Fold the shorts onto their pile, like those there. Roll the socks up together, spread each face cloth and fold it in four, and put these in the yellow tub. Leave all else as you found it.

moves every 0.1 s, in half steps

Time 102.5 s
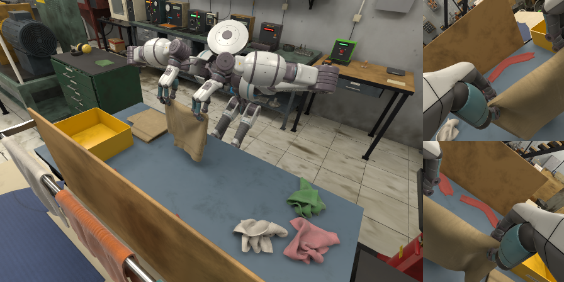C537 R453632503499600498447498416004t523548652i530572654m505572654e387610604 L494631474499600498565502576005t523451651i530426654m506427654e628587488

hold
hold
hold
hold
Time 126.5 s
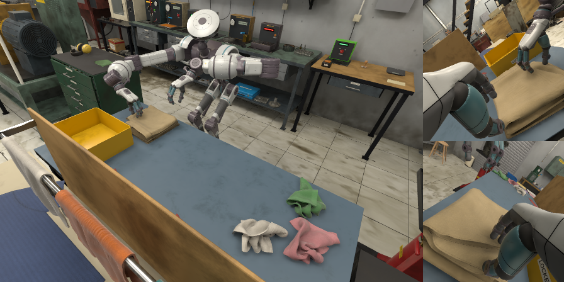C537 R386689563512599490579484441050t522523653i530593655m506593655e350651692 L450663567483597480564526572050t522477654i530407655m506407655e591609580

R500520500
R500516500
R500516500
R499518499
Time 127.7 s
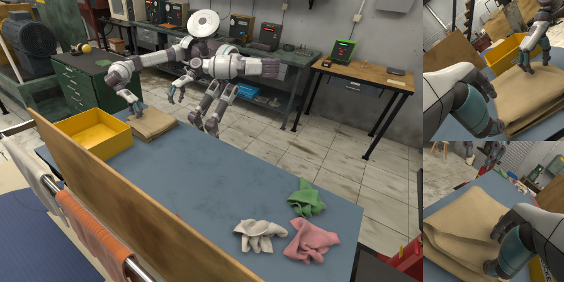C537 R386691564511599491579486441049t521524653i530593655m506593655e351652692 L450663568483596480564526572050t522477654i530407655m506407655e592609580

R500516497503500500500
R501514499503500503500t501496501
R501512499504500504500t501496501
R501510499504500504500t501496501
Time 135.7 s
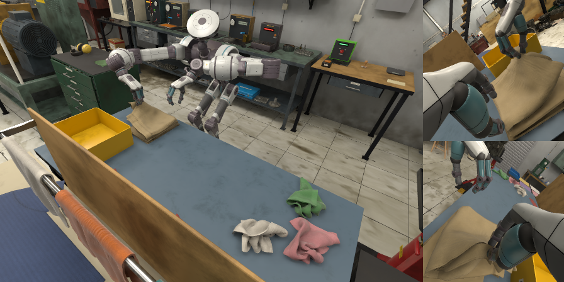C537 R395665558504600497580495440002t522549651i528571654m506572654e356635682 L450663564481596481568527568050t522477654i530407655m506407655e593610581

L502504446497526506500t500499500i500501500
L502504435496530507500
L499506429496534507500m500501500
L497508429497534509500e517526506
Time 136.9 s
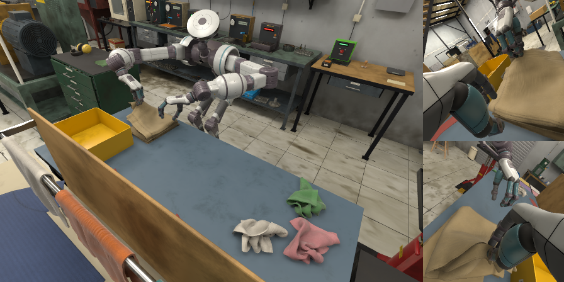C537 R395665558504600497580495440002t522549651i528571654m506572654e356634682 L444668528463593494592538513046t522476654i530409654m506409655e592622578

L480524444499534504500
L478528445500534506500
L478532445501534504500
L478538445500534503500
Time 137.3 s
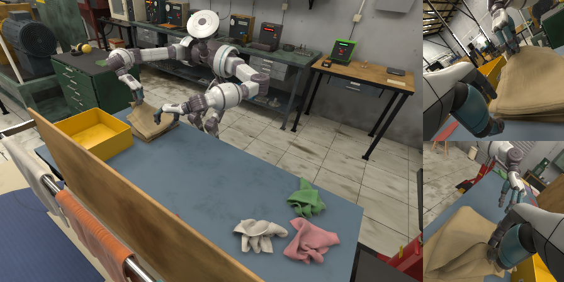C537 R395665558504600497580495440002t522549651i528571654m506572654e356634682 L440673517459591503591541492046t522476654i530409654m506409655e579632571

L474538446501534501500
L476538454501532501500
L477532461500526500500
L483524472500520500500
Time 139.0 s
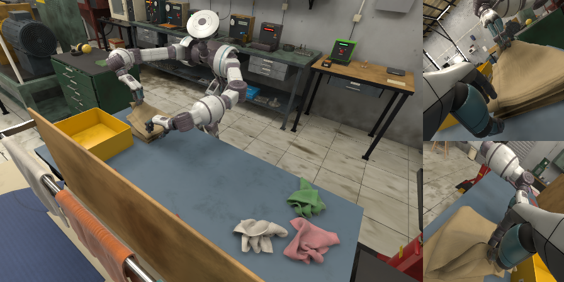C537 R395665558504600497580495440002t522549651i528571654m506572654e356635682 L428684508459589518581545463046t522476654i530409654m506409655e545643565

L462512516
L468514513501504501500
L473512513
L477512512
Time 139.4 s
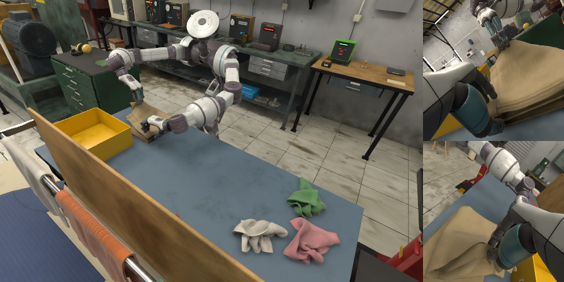C537 R395665558504600497580495440002t522549651i528571654m506572654e356634682 L421687511459588521579547461046t522476654i530409654m506409655e538645565

L479510510
L483508509
L490506504
L494504503
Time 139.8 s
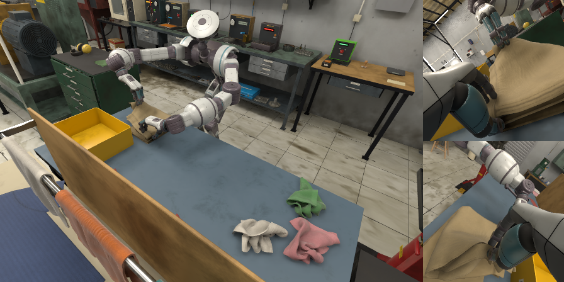C537 R395665558504600497580495440002t522549651i528571654m506572654e356634682 L418689513459589521579547461046t522476654i530409654m506409655e537646565

L499504501
hold
hold
Lt500498500i500501500m500502500
Lt500497500m500501500
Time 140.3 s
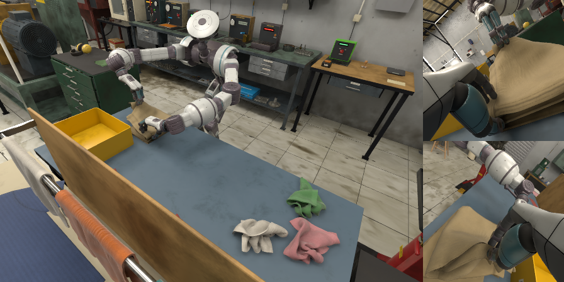C537 R395665558504600497580495440002t522549651i528571654m506572654e356635682 L417689513458588521579547461045t522475654i530410654m506409655e537646565

Lt500492498i500504499m500503499
Lt500498500i500502500m500502500
Lt500497500m500502500
Lt500496500i500502500m500502500
Lt500493498i500504499m500503499
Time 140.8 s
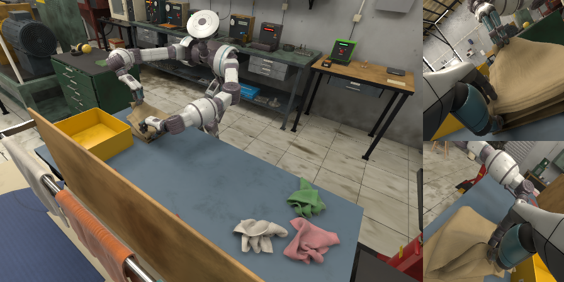C537 R395665558504600497580495440002t522549651i528571654m506572654e356635682 L417689513458589521579547461036t522469653i530413654m506412654e537646565

Lt500495499
Li500502500
Lt500498500m500501500
Lt500497499i500502500m500502500
Lt500495499i500503500m500503500
Lt500494499i500504500
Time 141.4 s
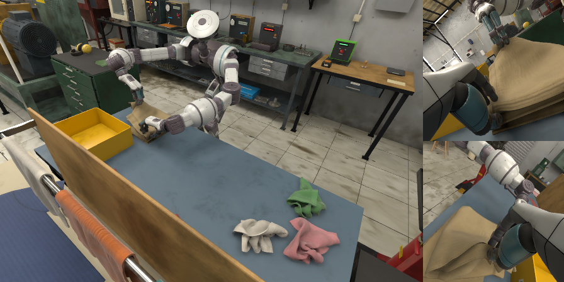C537 R395665558504600497580495440002t522549651i528571654m506572654e356635682 L417689513459589521579547461027t522464652i530417654m506416654e537646565

Lt500494499m500502499
L499500501t501494499i500504499m500503499
Lt501494499i500504499m500504500
Lt501494499i500504499
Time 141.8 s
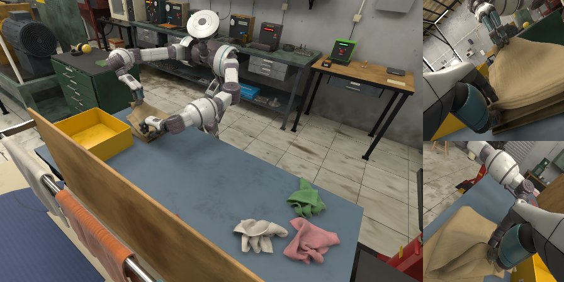C537 R395665558504600497580495440002t522549651i528571654m506572654e356635682 L417689513459589521579546460017t522457651i530422653m506419653e537646565

Lt500494499i500504499m500503500
Lt500494499i500505499m500504499
Lt500494498i500505499
Lt500494498i500505499m500504499
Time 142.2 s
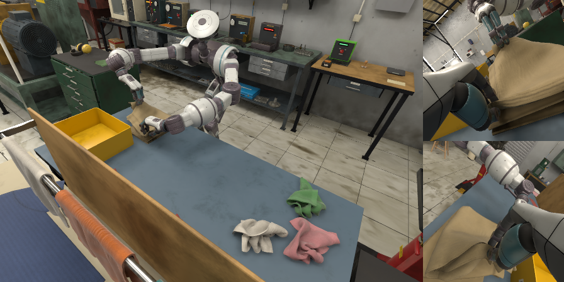C537 R395665558504600497580495440002t522549651i528571654m506572654e356635682 L417689513458588521579547461007t523451650i530427652m506423653e537646565

Lt500494498i500505499m500504499
Lt500493498
Lt501492498i500506499m500503500
Lt501490497i499507498m500504499
Lt501489497i499509498m501505499
Lt501488496i500510497m501505499
Lt501486495i500511496m500505498
Lt501484494i500512496m500506498
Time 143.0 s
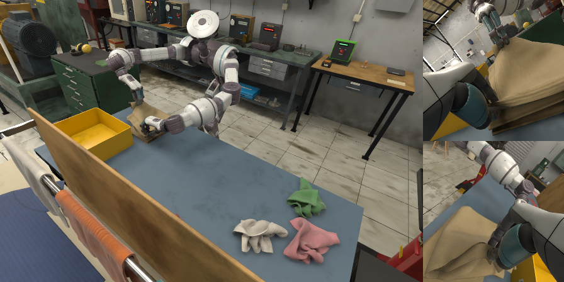C537 R395665558504600497580495440002t522549651i528571654m506572654e356635682 L417689513458588521579547461003t523450651i530428653m506427653e537646565

Li499513496m500506498
L500498500t501483493i499513495
L500492500t501481493i500515495m500507498
L500484500i500515494
L500476500t502480492i500516494
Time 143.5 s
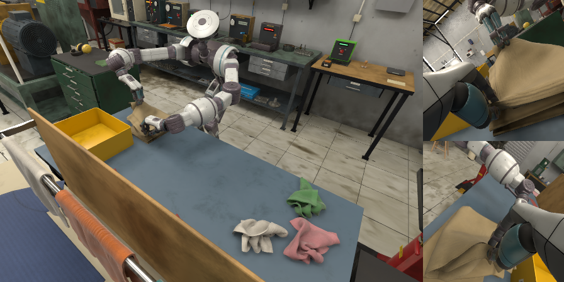C537 R395665558504600497580495440002t522549651i528571654m506572654e356635682 L417688513458588521579547461002t523450651i530428654m506429653e537645565

L500470500t502478491i499517493m501508496
L499468501m501508497
L497468503
L496466504
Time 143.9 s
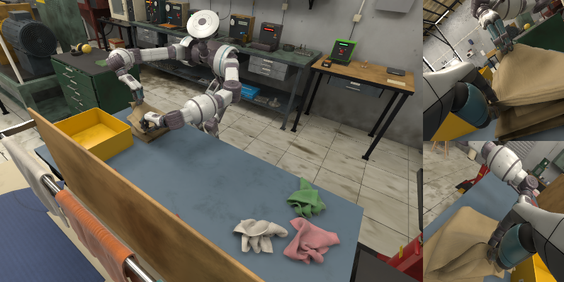C537 R395665558504600497580495440002t522549651i528571654m506572654e356635682 L417682513459589521579547461001t523450651i529428654m506430654e537642565

L497466506i500518493
L497470506
L497478506
L496484504
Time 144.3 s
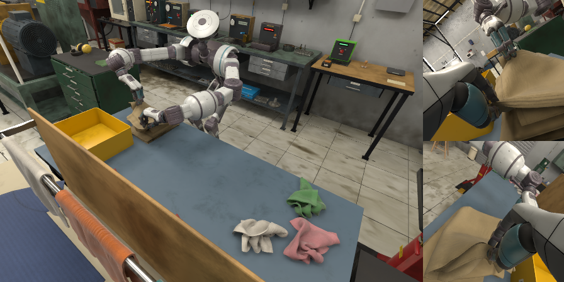C537 R395665558504600497580495440002t522549651i528571654m506572654e356635682 L416676514459589521579546461001t523450651i530428654m506430654e538639565

L497490503t501477490
hold
hold
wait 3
R494498494 L499498499
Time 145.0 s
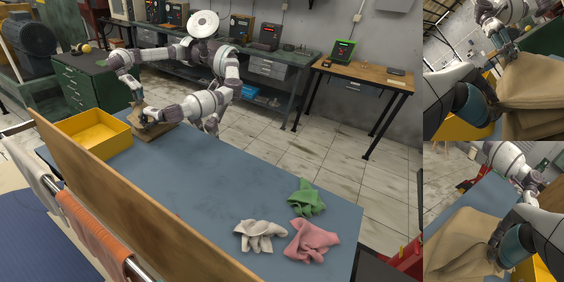C537 R395665558504600497580495440002t522549651i528571654m506572654e356635682 L416675514458588521579547461001t523450651i530428654m506430654e538639565

R487498487500504500500 L496498496
R479500479500506500500e510492487 L494498492
R473500476500508500500e510490487 L493500490
R470500473500510500500e511492486 L493498487
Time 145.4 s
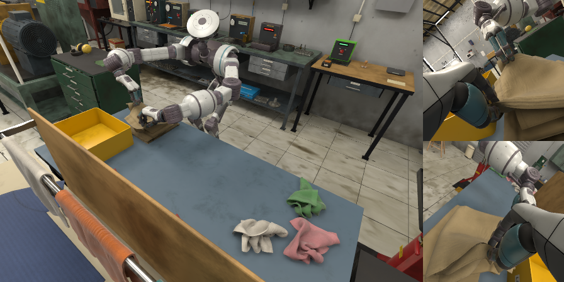C537 R391665555504600497578495437002t522549651i528571654m506572654e357633679 L415674513458588521579547461001t523450651i530428654m506430654e535638565

R470502473500510500500e511496486 L493500487
R472500475499510501500 L493498487
R474502478499508501500 L494500492
R477502483499508501500m500490496 L496498493
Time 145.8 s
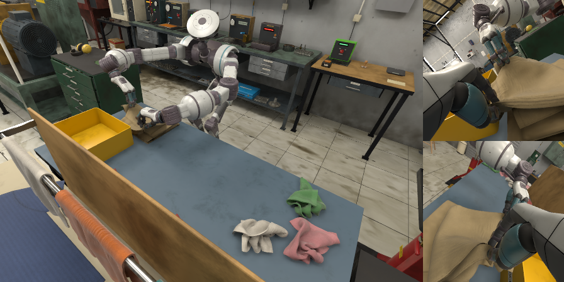C537 R385666550504600497574495432002t522549651i528571654m506572654e359633676 L414674511458588521579547461001t523450651i530428654m506430654e531638565

R482502487500506500500 L496498493
R483504492500506500500 L496500493
R489508494499504501500i501481492 L497502494
R489518497499504501500 L499508496
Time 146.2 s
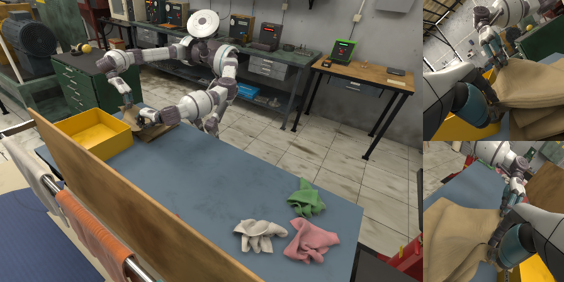C537 R382667547504600496571495430002t522549651i529571654m506572654e360633675 L413674509458588521579547461001t523450651i530428654m506430654e529638566

R490526499499504501500 L500514497
R490534501500504500500 L500520497
R492538500500504500500e494514506 L500522497
R492540500e494512509 L500524497
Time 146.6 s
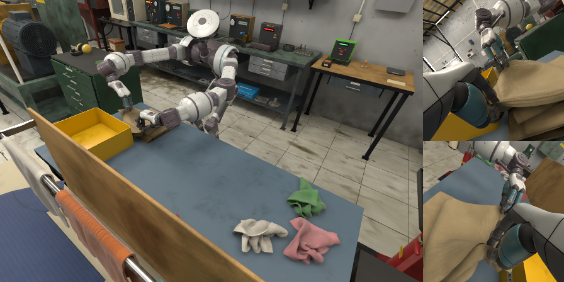C537 R380673547504600496569495428002t522549652i531571654m506572655e359637677 L413678509458588521579547461001t523450651i530428654m506430654e528640566

R493540501 L501524499
R493538504 L501522499
R496536504 L501520499
R496534504 L500518500
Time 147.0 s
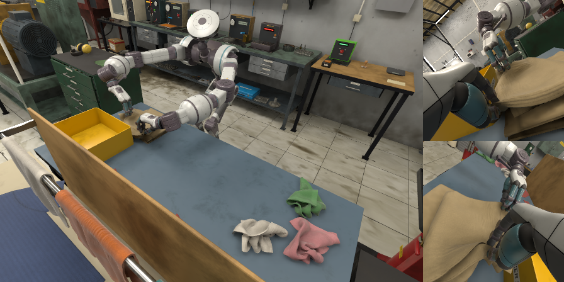C537 R379681548503600496569495428002t522549652i531571654m506572654e358640678 L413682508458588521579547461001t523450651i530428654m506430654e527642566

R499534504 L501520501
R497528503 L500518500
R499526501 L501516499
R499520501 L501510499
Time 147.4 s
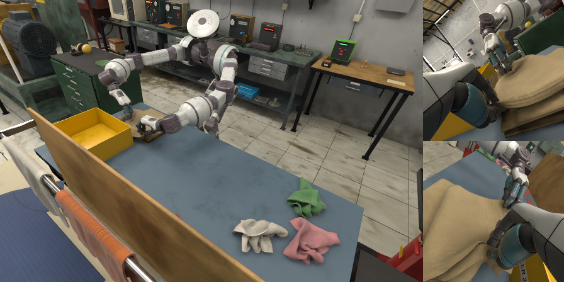C537 R378686548503600496569495428002t522549652i531570654m506572654e358644679 L413686508458588521579547461001t523450651i530428654m506430654e527644566

R499514501 L501508499
hold
R500504500 L500502500
hold
hold
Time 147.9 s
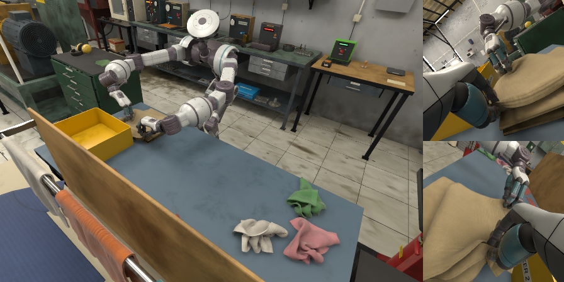C537 R378688549504600496569495428002t522549652i531570654m506572654e358645679 L413687508458588521579547461001t523450651i530428654m506430654e526645566

R503502503 L501500501
R504500507500498500500 L503500503
R507498513500496500500 L504502504
R510496515500494500500 L504502504
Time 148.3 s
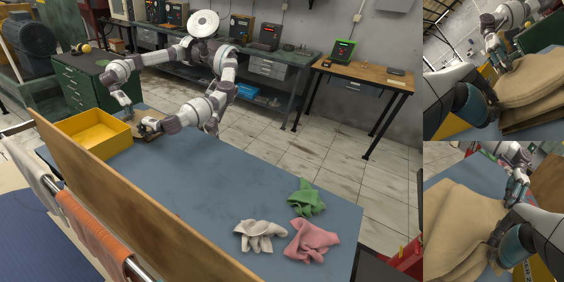C537 R379688550504600496570495429002t522549652i531570654m506572654e357645680 L414687509458589521579547461001t523450651i530428654m506430654e528645566

R511496520500494500500e489492514 L504502504
R511496520500494500500e490494513 L506502506
R513496521500492500500e492498511 L507502507
R514498520501492499500 L507502507
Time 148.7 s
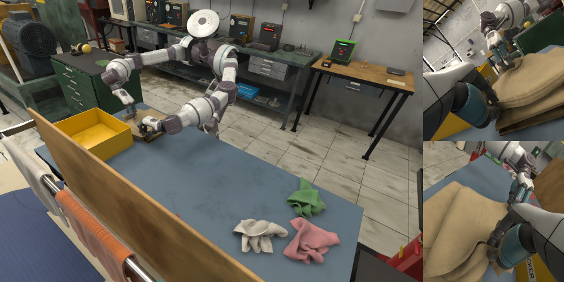C537 R382687554503600496574495433002t522549652i531570654m506572654e355644683 L415688510458589521579547461001t523450651i530428654m506430654e530645566

R514498520501494499500 L506502506
R514500520501494499500 L504500507
R514500520500492500500 L506500508m500508496
R514502520500492500500 L507500507
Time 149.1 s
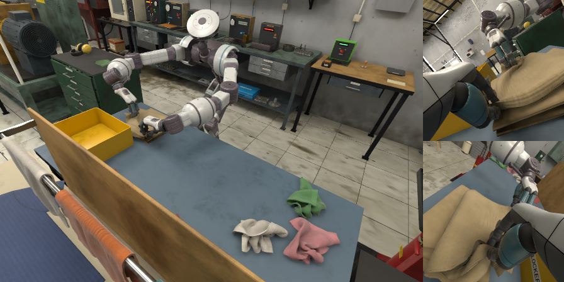C537 R384687558504600496577494436002t522549652i531570654m506572654e354645685 L416688511459589521579546461001t523450651i530428654m506430654e533645566

R516502521501494501500 L507500507
R516502521503494500500 L507500507
R513500518501494499500 L506500506
R510502515501494499500 L506500506
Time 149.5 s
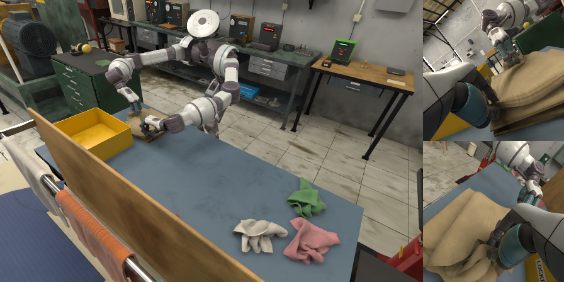C537 R387687562504600496579495439002t522549652i531570654m506572654e353646688 L417688513458588521579547461001t523450651i530428654m505430654e536645565

R506502511 L504502504
R506500508
R504500504500498500500
hold
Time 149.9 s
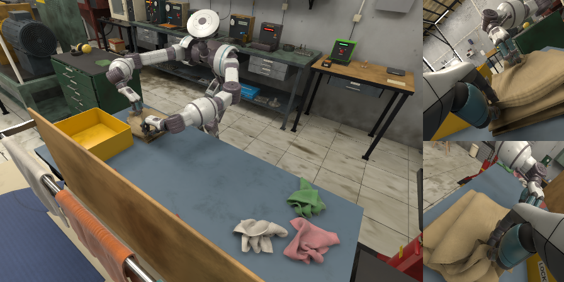C537 R388687563504600496580495440002t522549652i531570654m506572654e352646689 L418688513458588521579547461001t523450651i530428654m505430654e537645565

hold
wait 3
R499502501i498482493 Lt502480492i499516494m501507497
R497502503t501517494i498487495m501493497e497492503 L500498500t501486495i499512496m501504498
R496502504t500504499i499496498m500498499 L499498501t501488496i499510496
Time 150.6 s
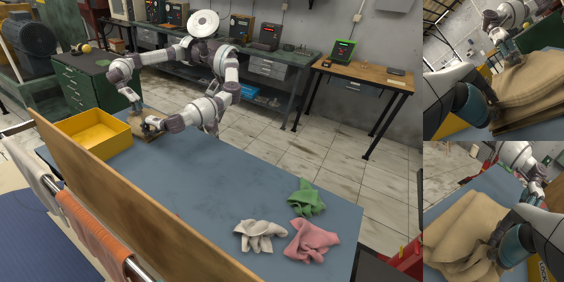C537 R388687563504600496580495441002t522549652i530570654m506572654e352646689 L417688513458588521579547461001t523450651i530428654m506430654e537645565

R496502504t499494501i500503500m500502500 Lt500493498i500507498m500502499
R494504506t500494501m500501500 Lt499501500i500502499m500499500
R493502504t500491501i500506500m500505500 Lt499509501i500496500m500495500
R494500503t500494501i500503500m500503500 L499500501t499507501i500498500m500497500
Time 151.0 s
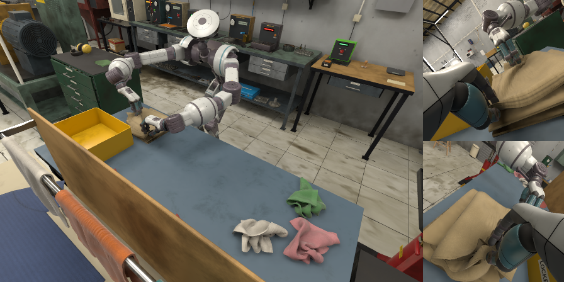C537 R387688564504600496580495441015t521541653i530576654m506575654e351646690 L417688513458588521579547461010t522456652i529426654m506426654e537645565

R496502501t500495500i500506500m500506500 L499498501t499510502i500495501m500495501
R494502503t500498500i500503500m500502500 Lt500504501i500497501m500497501
Rt500496500i500506500m500504500 L500498500t500505500i500495500m500495500
R496500504t500498500m500502500 Lt501500500i500499500m500499500
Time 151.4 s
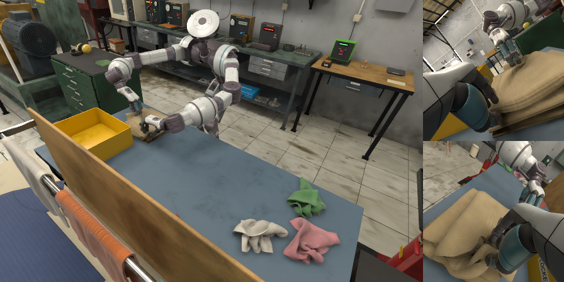C537 R386688565504600496580495440024t521537653i530582654m506579654e351646690 L417688514458588521579547461021t521463653i530421655m506421654e537645565

R497500503t500495500i500506500m500505500 L500498500t500503500i500497500m500497500
R497500503t500497500i500503500m500502500 Lt500501500i500499500m500499500
R497496503t500495500i500505500m500504500 L506496497t500505500i500496500m500495500
R497490503t501497500i500502500 L510496493t500501500i500499500m500499500
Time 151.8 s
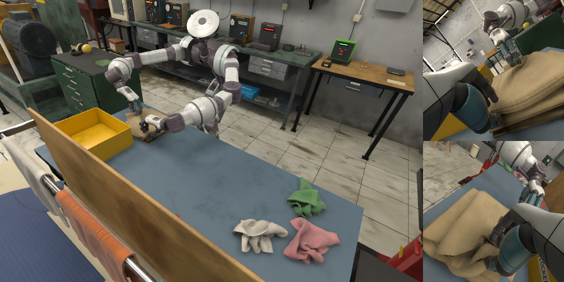C537 R385687565504600496580495440033t521532653i530588654m506584654e351646691 L418687513458589521579547461027t521466653i530419655m506418655e537645565

R497480503t501496500i500503500m500504500 L520494486t500503500i500497500m500497500
R499474501i500501500 L525492486t500501500i500499500m500499500
R499468501t500497500i500500501m500503500 L530490484t500504500i500496500m500496500
R499468501i500499500 L525490486t500501500i500499500m500499500
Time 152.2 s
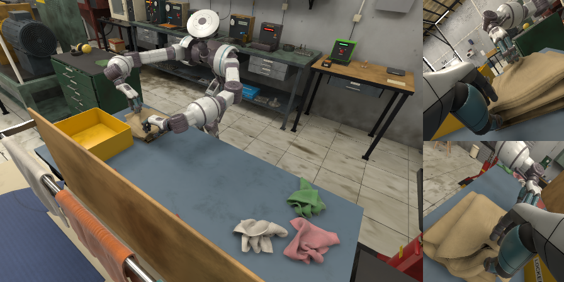C537 R385683566504600497580495441039t522529653i530589655m506587654e350644691 L422686511458588521579547461031t521468653i530417655m506416655e539644565

R499472501m500502500 L520490491t500504500i500496500m500497500
R499478501500502500500t500498500i500500499 L511488500500498500500t500501500i500499500m500499500
R499480504499508499500i500501500 L509484508499494499500t500504500i500496500m500496500
R503482508497512497500i500502500m500501500e487486518 L511482514499490499500t501501500i500499500m500499500
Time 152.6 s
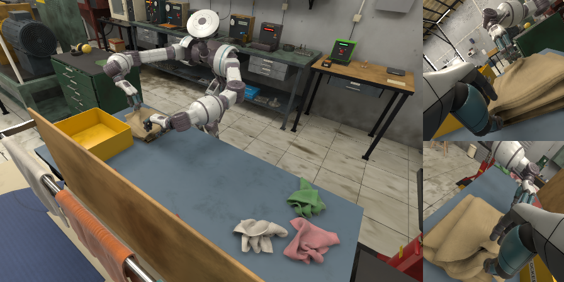C537 R384677566504600496578494438042t521527653i530589654m506589654e350642692 L425683510458589519580546462038t521471653i530413655m506412655e543643565

R504482513497518497500 L513478521500486497500t501504500i500497500m500497500
R506482514496524496500t500499500m500502500 L516476524500482497500t500501500i500499500m500499500
R509482517496530496500m500501500 L517472528500478497500t500503500i500497500m500497500
R509486520494532494500t500498500i500501500m500501500 L520474531499476496500t500501500i500499500m500499500
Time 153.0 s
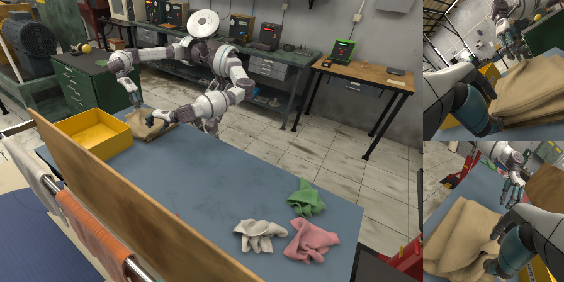C537 R386675568505600493568491427044t521526653i530590654m506590654e346640699 L428679514458590515585544472042t521473653i530411655m506411655e557639566

R510486521493534496500m500501500 L522472535499474496500t500502500i500498500m500498500
R509488523493538496500t500498500i500502500 L524472538499472496500i500499500m500499500
R512486523493538496500i500501500m500501500e479476555 L523474539499470496500t500502500i500498500m500498500
R514488523491538494500i500501500m500501500e482474552 L524476541499470496500i500499500m500499500
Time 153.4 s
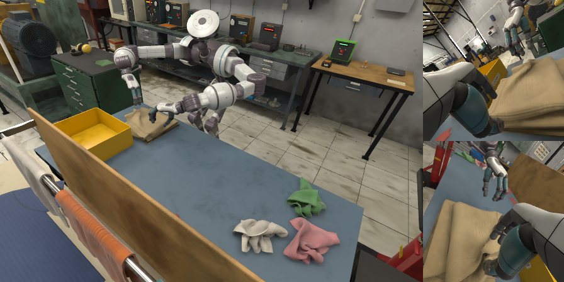C537 R388671573505599486544485412047t521524653i530592654m506592654e342637710 L433673522460592504591540491047t521475653i530408655m506408655e573631570

R514490523493538496500t500499500m500501500 L523480539499470496500t500502500i500499500m500499500
R514494523493538496500t500498500i500501500m500502500 L523482539500470497500
R514496523494536497500m500501500 L522488538500472497500i500499500m500499500e551462525
R516500521494532497500i500501500m500501500 L522492535500474497500t500501500
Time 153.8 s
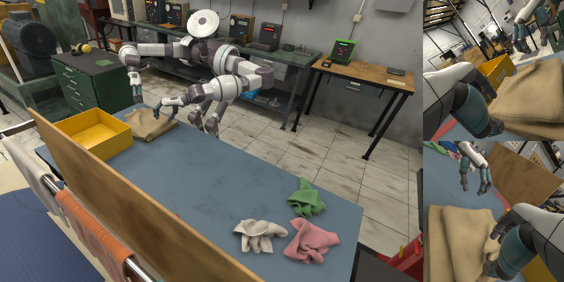C537 R391670577504598481520480404050t521523653i530593654m506593654e339633718 L438670530462592496592538509049t521476653i530407655m506407655e585623575

R516500518496530499500i500501500 L519496535499474496500t500501500i500499500m500499500
R516500518496528499500i500501500m500501500 L516498535500474497500
R517500520496528499500 L514498539500474497500t500501500i500499500m500499500
R517502520494528500500t500499500i500501500e499496507 L514500539501474496500
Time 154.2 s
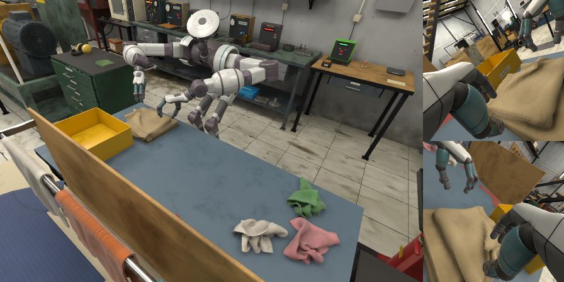C537 R394670581501597477500477403051t521523653i530594654m505594654e339633721 L441670537465593490589536526051t521477653i530407655m506406655e591613579

R519502518496528501500 L512498542500474497500t500501500i500499500m500499500
R519500518496528501500i500501500m500501500 L509500542500474497500
R520502520496530501500 L509502542500472497500t500501500i500499500
R520502520496530501500t501499500i500501500 L507500544501470499500m500499500
